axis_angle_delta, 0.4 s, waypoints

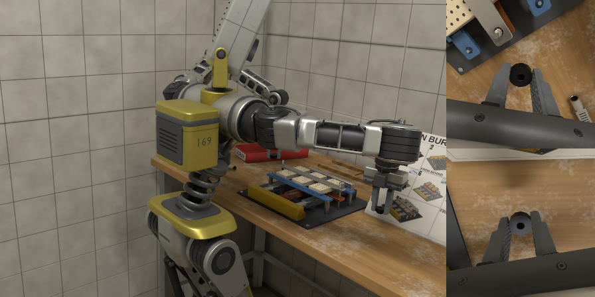R 383 -345 65, -1 0 -100, 21 -98 0, 26. L 391 116 100, 0 0 -100, -71 70 0, 27. Base. Camera -728 -1010 602, 59 75 -29, 79 -61 3

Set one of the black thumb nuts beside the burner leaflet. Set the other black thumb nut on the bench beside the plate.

right position: 0.2 -3.6 -3.0; rotation: -0.01 -0.02 -1.00 11.5; gripper: 0.0
left position: -0.2 2.0 -2.3; rotation: -0.01 -0.01 -1.00 17.2; gripper: 0.0
